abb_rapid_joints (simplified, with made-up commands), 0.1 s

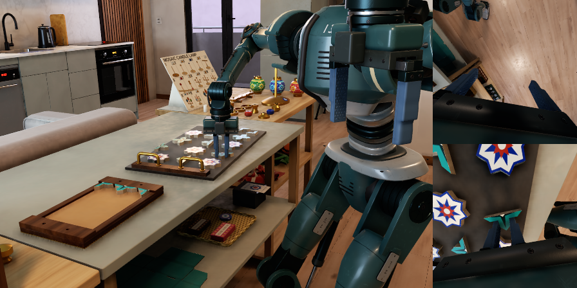R joints 76 99 -115 135 62 -62 -20, 223 -377 27, 0 0 -100, -88 47 0, 21. L joints 2 109 12 100 111 -99 13, 358 472 339, 0 0 -100, 0 100 0, 110. Torso joints 391. Base. Camera 727 906 479, -34 -89 -29, -93 36 -3
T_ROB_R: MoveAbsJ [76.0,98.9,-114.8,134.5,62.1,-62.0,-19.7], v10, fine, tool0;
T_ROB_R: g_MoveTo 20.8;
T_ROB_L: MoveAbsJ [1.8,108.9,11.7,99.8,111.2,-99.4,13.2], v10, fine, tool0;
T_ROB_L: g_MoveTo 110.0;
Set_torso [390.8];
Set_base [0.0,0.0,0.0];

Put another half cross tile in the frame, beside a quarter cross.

T_ROB_R: MoveAbsJ [76.5,100.1,-113.4,135.6,63.4,-63.5,-20.6], v60, fine, tool0;
T_ROB_R: g_MoveTo 15.3;
T_ROB_L: MoveAbsJ [1.9,108.8,11.6,99.8,111.1,-99.5,13.2], v10, fine, tool0;
